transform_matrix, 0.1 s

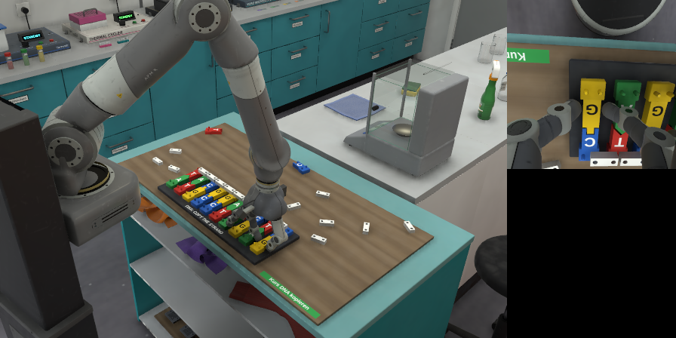R 414 -246 50, 1 5 -100, 17 98 5, 27, tips 0 -26 176, 30 110 168, 0 24 178, -30 114 166. Base. Camera -447 -903 945, 66 53 -53, 63 -78 0
matrix: -0.985 0.172 0.011 0.414 0.173 0.984 0.054 -0.246 -0.002 0.055 -0.999 0.050; gripper: 0.027; thumb: 0.000 -0.026 0.176; index: 0.030 0.110 0.168; middle: 0.000 0.024 0.178; ring: -0.030 0.114 0.166
base: 0.000 0.000 0.000

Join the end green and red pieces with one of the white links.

matrix: -0.985 0.172 0.011 0.414 0.173 0.984 0.053 -0.246 -0.002 0.055 -0.999 0.060; gripper: 0.030; thumb: 0.000 -0.027 0.176; index: 0.030 0.112 0.167; middle: 0.000 0.026 0.178; ring: -0.030 0.116 0.165
